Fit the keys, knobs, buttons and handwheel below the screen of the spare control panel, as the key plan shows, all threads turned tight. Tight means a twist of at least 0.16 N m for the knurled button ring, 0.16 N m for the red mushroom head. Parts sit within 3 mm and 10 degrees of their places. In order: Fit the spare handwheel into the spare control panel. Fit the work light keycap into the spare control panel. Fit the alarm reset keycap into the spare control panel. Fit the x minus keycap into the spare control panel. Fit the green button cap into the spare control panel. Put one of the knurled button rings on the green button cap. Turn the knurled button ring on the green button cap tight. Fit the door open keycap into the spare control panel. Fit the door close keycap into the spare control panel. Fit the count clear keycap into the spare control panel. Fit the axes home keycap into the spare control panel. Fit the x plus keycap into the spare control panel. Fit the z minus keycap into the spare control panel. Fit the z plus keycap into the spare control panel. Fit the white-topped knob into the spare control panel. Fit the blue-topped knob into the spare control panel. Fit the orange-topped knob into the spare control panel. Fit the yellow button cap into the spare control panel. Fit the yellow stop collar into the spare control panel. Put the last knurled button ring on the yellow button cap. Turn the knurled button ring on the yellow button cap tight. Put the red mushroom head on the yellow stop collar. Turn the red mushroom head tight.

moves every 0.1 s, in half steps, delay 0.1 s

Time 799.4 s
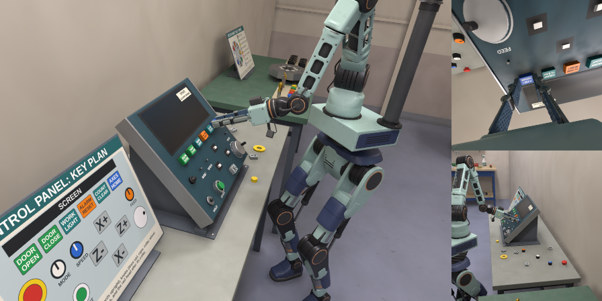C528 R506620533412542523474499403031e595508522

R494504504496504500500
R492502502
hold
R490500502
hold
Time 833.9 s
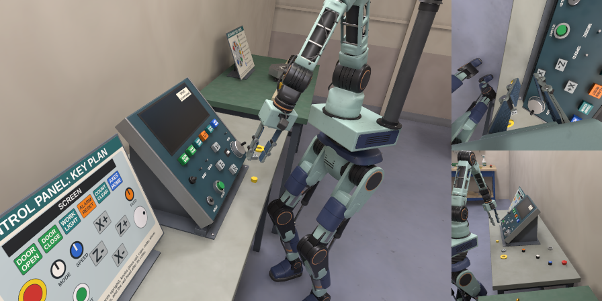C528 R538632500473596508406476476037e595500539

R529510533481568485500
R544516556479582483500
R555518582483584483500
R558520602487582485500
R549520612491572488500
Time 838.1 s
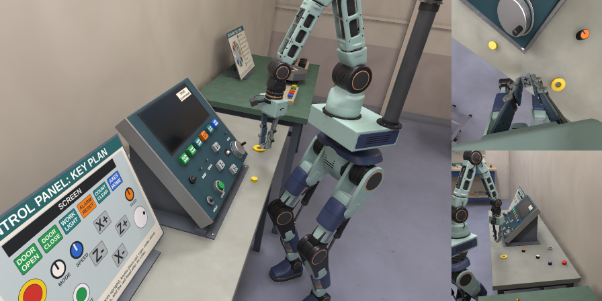C528 R552643548497600501432498573023e593495559

R500488398506400504500
R490502404508398506500
R483512417510402506500
R481516433510404508500
R482514451512410508500
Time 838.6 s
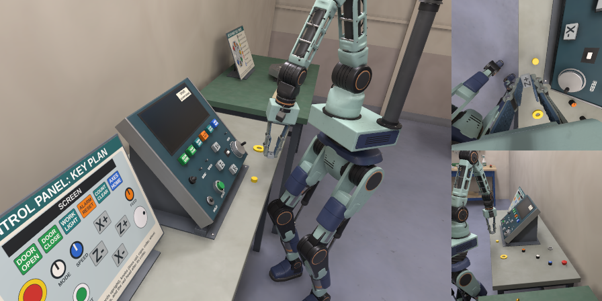C528 R552641520490599504402491480023e593497549

R483510463514416509500
R485506475514432509500
R491504488512446508500e507504478
R494502494510458506500e511502484
R496500496508466504500
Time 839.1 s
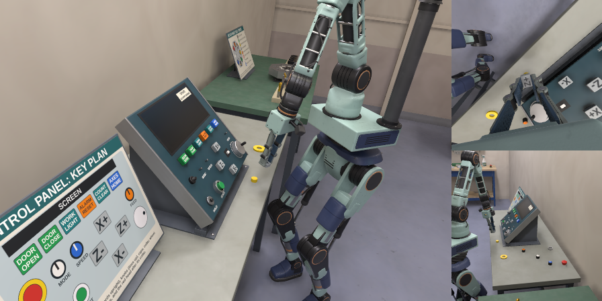C528 R549643513480598506434491426023e592499544

R494498500508472504500
R496498500510470504500
R496496500510470504500
R496496502512468504500
R496492504516458507500
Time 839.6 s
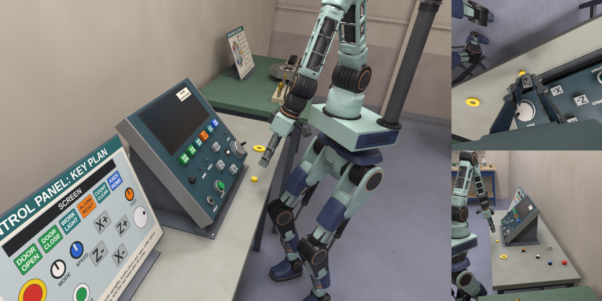C528 R547642513473596507462496407023e594499542

R494488506520448509500
R490480512528434509500
R487474517538424512500
R483470517542424512500
R479468513540430512500
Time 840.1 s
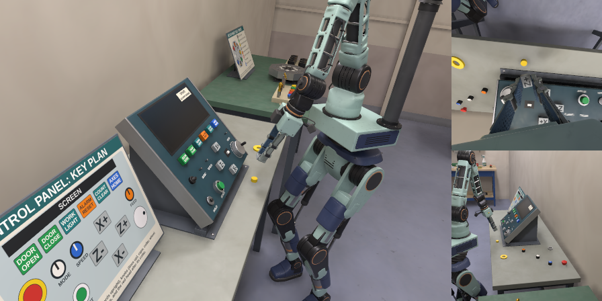C528 R545638515461591511513517402023e598498542

R472472509540438512500
R464474507542440512500
R452478500546442512500
R442486494548444512500
R438498489548448510500
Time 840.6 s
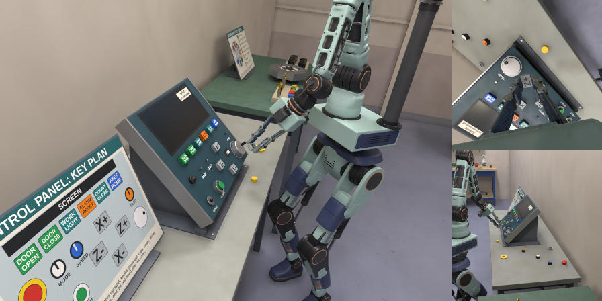C528 R536631517443581516559554440023e599498542

R444508492542456510500
R454520500526472507500
R466528505
R482520505
hold
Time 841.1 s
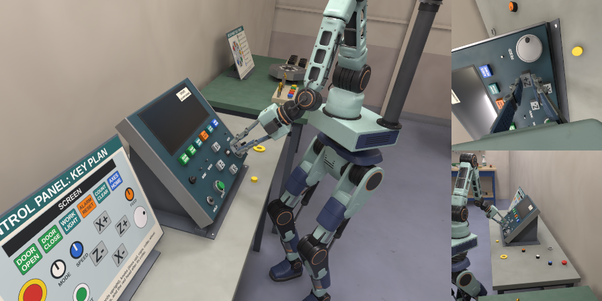C528 R522635516432571519568570480023e590505532

R500500502500500500500
hold
R500500500
hold
hold
hold
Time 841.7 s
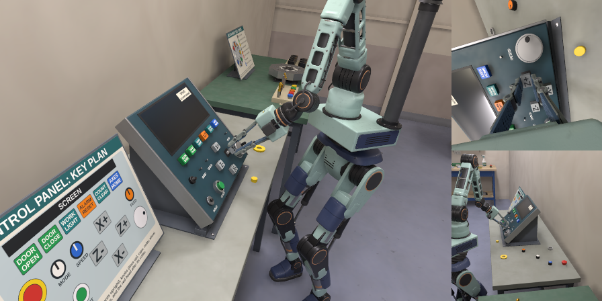C528 R522635516432571519568570480023e590505532

hold
R498502500
R496506500502500502500
R494508500
R494508500
R494508502
R492508504
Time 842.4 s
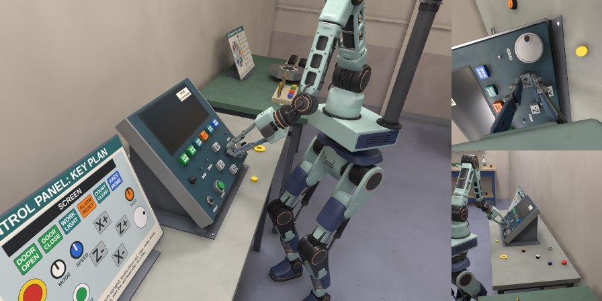C528 R521637517431570519568571481023e589506530

R492508502
R492508502
R492508502
R492508504
R490510504
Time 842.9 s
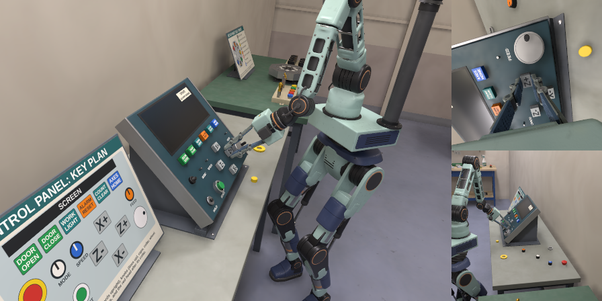C528 R519638517431570519567571481023e587508529

R488514504
R486516503
R498502500
hold
hold
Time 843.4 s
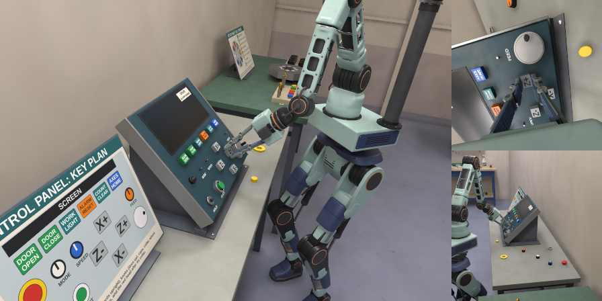C528 R519639517432570519568571480023e587508529

hold
hold
hold
R500498500
R504496498
hold
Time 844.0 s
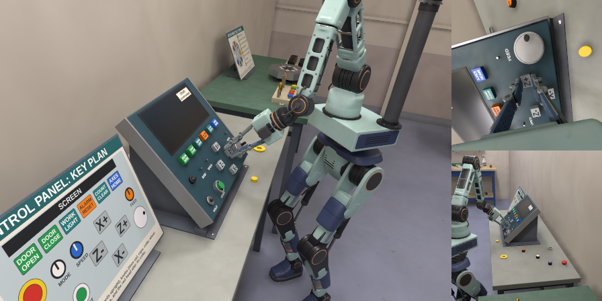C528 R519639517432571519568571480023e587508530

hold
R502500500500500500500
hold
hold
hold
R500500500
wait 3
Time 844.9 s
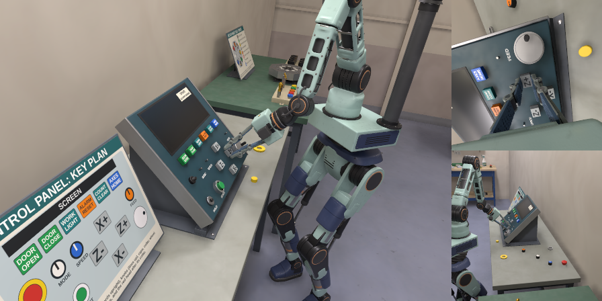C528 R519639517432570519568571480023e587508530

R500500500500500500510
hold
hold
hold
hold
R510490496
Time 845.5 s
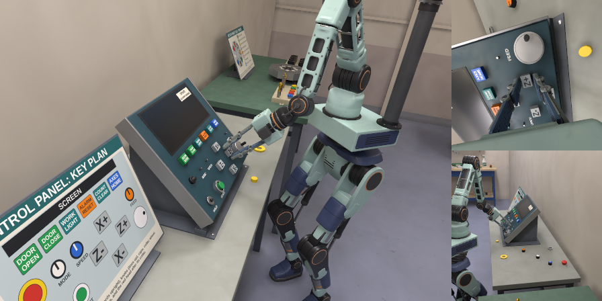C528 R519639517432570519568571480034e587508530

R526474493500500500506
R525456485492508498500
R509444476478520491500
R481428469469532485500
R455410468463540482500
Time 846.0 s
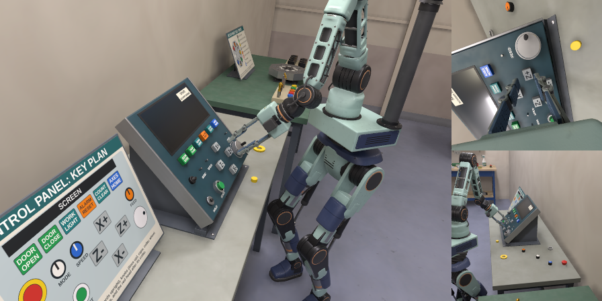C528 R523630514435574518568567471040e593502536

R437398477461546482500
R430398495461550482500
R427398515463554482500
R433402533465554483500
R440410554467558483500
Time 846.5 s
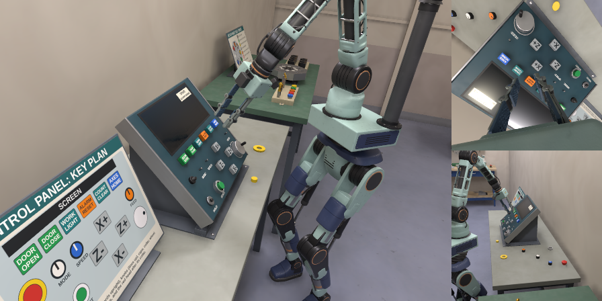C528 R507603511456589514553538424040e595496551

R449414574469564483500
R464426593471568483500
R478440605475570483500
R493458616481570485500
R507476622483568485500
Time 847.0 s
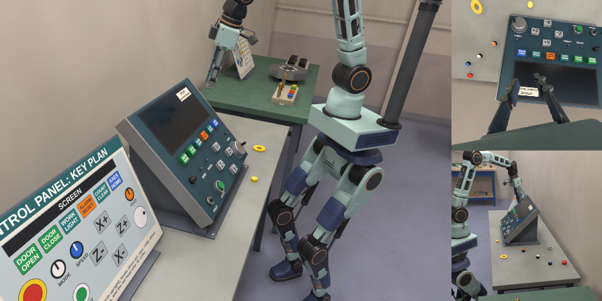C528 R495580535479598506495505400040e590496562

R517496623487566487500
R523516625489564488500
R525538619492562490500
R525554611494556492500
R522570605496552494500
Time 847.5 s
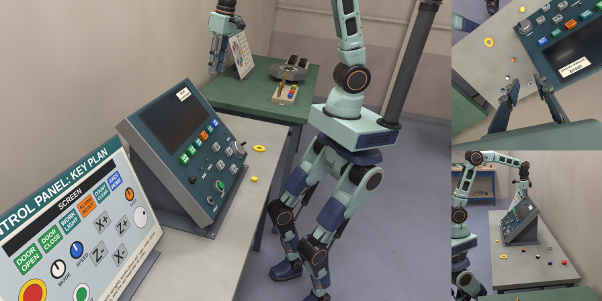C528 R500583568493600502439497421040e590496569

R516580595498548494500
R510592587498544494500
R505598578498540496500
R499602572500536498500
R493608568500534498500
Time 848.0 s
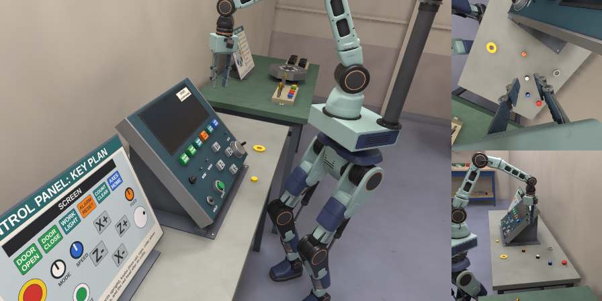C528 R503605591498600500413499451040e582500574

R485614561500534498500
R480614557502534500500
R478608547502532502500
R477600535502530502500e437558513
R483586523502524502500e450552506
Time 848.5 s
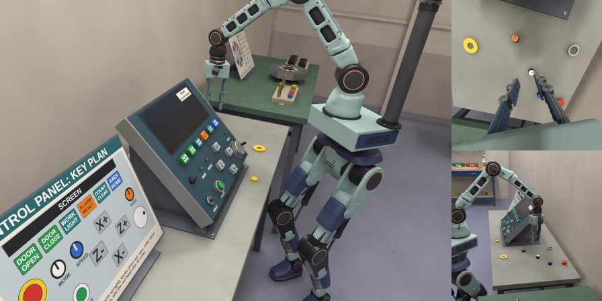C528 R499635607500600500402500481040e564513581

R490564510502512502500e468536505
R498538502500504502500e482520503
R500514498e494506500
Re500500498
hold
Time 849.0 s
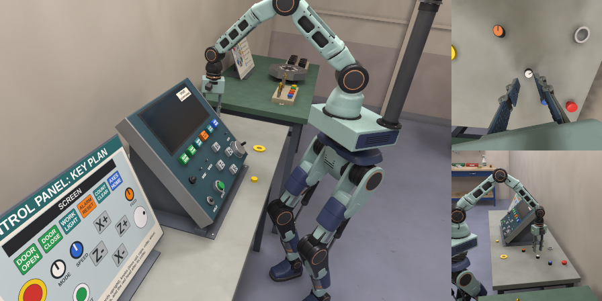C528 R496650610500600500400500492040e556522582

hold
hold
R496510500
R492520500
R492532500
R494538500
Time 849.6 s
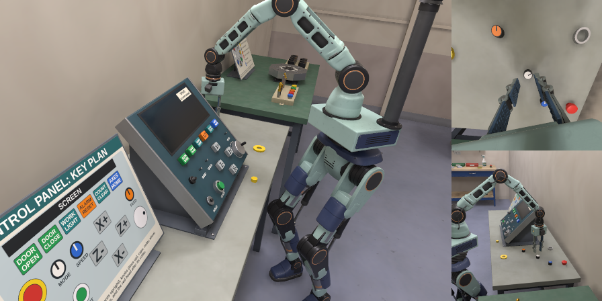C528 R496652610500600500400500492040e555523582

R496536500
R500530500
R500520500
R500512500502500500478
hold
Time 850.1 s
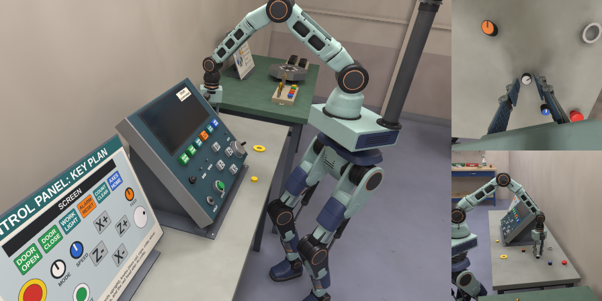C528 R495660610500600500400500492040e551528584

R500500500500500500500
hold
hold
hold
hold
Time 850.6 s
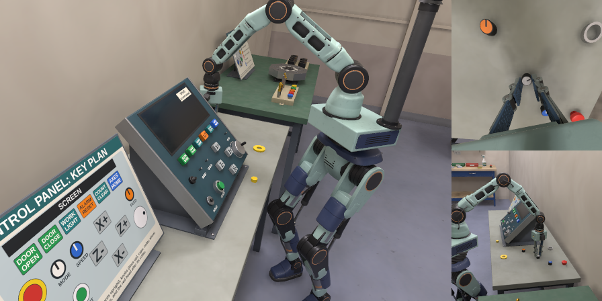C528 R495661610500600500400500492026e551529583

hold
R502478498
R502454496500502500500
R507426482500504500500
R511406466500504500500
R516390457500506500500
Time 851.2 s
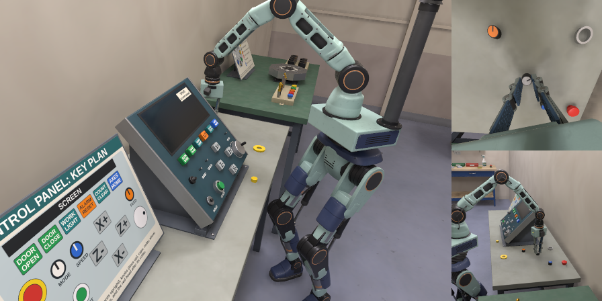C528 R495652608500600500400500494026e555523582

R518388451
R516390447500506498500
R512392444500506498500
R511390438500506500500
R509392436500506500500
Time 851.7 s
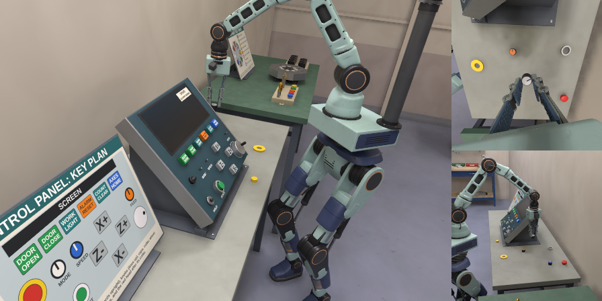C528 R500622595499600501400499499026e572506572

R507396432500506500500
R503398428500508502500
R499404420500508502500
R496410412500508504500
R490426406502510504500
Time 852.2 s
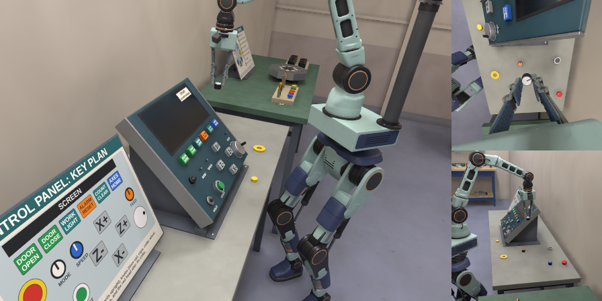C528 R502591573496600502400496506026e589497565

R486440395502512506500
R483464385502514510500
R483486379501516514500
R487512381501516516500e508502458
R491532380501516520500
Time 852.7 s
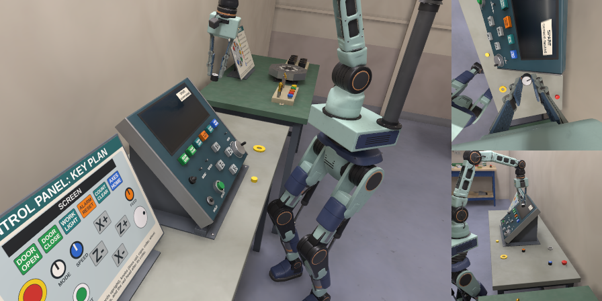C528 R498580547489599504402488517026e591496559

R499546384501514522500
R507550388501514522500
R514552393501514522500
R521554389501514524500
R527552389501512526500
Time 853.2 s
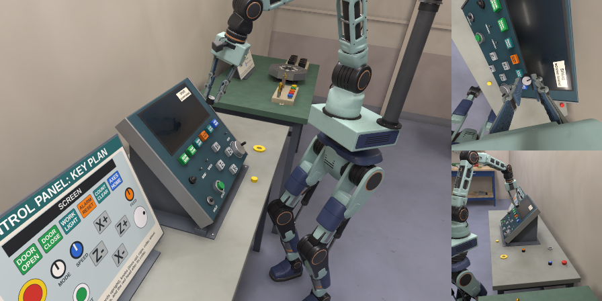C528 R500593512469595510411468532026e594499543

R529550391501512526500
R528550393499512528500
R528554393499512530500
R522558397501512532500
R512562404501510532500
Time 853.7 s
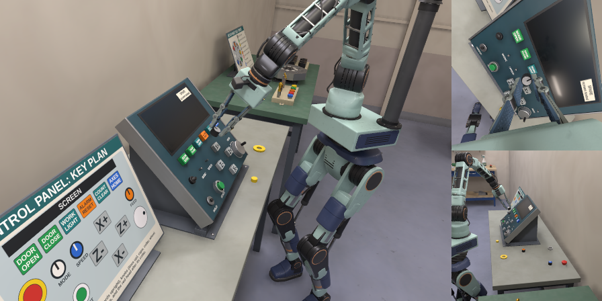C528 R507608483448584515426446541026e601507521

R495562430499508530500
R482556457499508526500e529568417
R473546485499504516500e512552446
R472536503
R480518509498500502500
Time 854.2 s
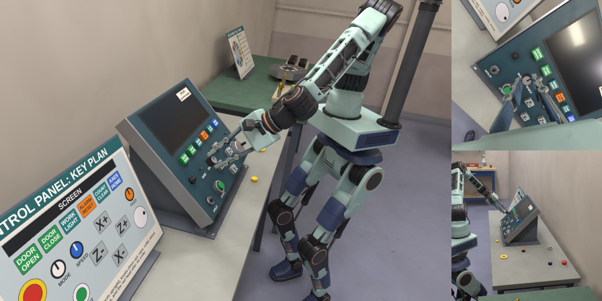C528 R505622469433571520442432545026e606521503

R492504506
R500500500
hold
hold
hold
hold
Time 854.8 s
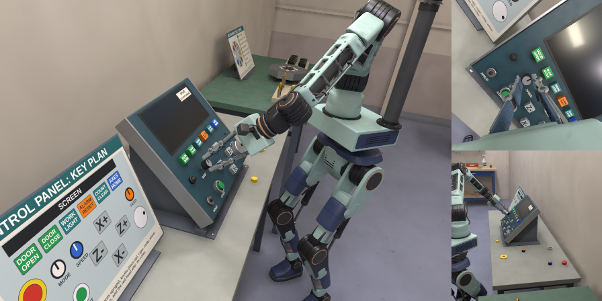C528 R503624470432571519442432545026e604523502

R500502500504500496500
R498506502506498494500
R494508502504498496500
R492508502
R494508502
